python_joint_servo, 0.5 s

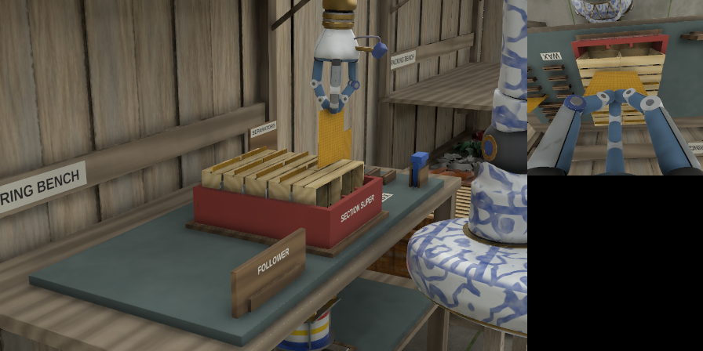R joints 43 -10 49 108 8 76 -52, 387 75 1126, 5 0 -100, 56 83 3, 0, tips 0 -8 145, 6 3 146, -8 4 146. Torso joints 507. Base. Camera -204 1318 1373, 50 -82 -27, -86 -51 -1
arm.servo_j([0.750, -0.182, 0.856, 1.882, 0.139, 1.334, -0.904])
arm.gripper.move(0.000)
arm.move_thumb(0.000, -0.008, 0.145)
arm.move_index(0.006, 0.003, 0.146)
arm.move_middle(-0.008, 0.004, 0.146)
torso.move(0.507)
base.move(0.000, 0.000, 0.000)

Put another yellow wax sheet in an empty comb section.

arm.servo_j([0.680, -0.117, 1.000, 1.837, 0.108, 1.316, -0.681])
arm.move_thumb(0.000, -0.001, 0.142)
arm.move_index(-0.004, -0.001, 0.140)
arm.move_middle(0.004, -0.002, 0.139)
